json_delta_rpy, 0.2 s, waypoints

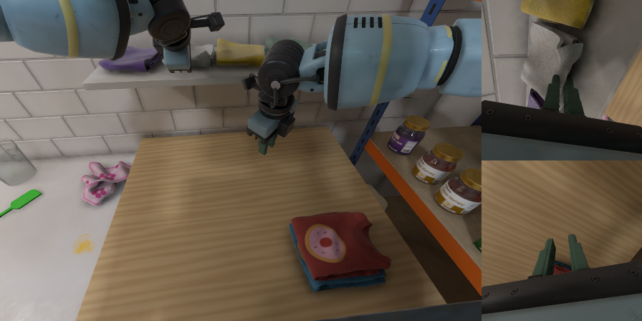R 542 -111 1051, 20 0 -98, 68 -72 14, 22. L 714 75 1203, 77 0 -64, -64 2 -77, 8. Base. Head -6 45. Camera 150 -8 1395, 71 -7 -70, -10 -100 0

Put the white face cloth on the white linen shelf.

{"right": {"position": {"x": 0.0, "y": 0.0, "z": 0.6}}, "left": {"position": {"x": -0.9, "y": 0.1, "z": -2.8}, "rotation": {"roll": 0.1, "pitch": 1.0, "yaw": 0.0}, "grip": 0.06}, "base": {"forward": 0.1, "left": 0.0, "turn_left": 0.0}}
